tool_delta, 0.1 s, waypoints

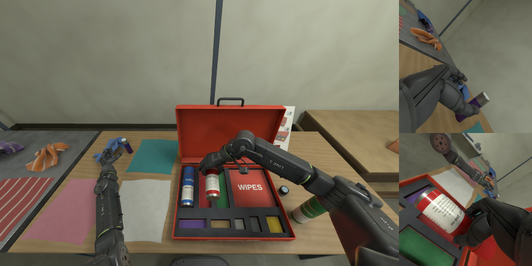R 50 497 289, 0 100 3, -100 0 0, 45, tips 12 9 105, 17 67 105, 3 67 105, -11 67 102, -23 62 92. L -445 553 450, 26 0 97, 97 -1 -26, 59, tips 12 -4 105, 18 -76 105, 3 -76 105, -11 -76 102, -23 -75 91. Base. Head 0 43. Camera 650, 0 68 73, 100 0 0

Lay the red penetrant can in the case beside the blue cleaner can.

R497524561499503500486t500538488i500479495m500488497r500495499l500499500 L501501500499500501500t500500500i500500500m500500500r500500500l500500500 B500501500 E499500
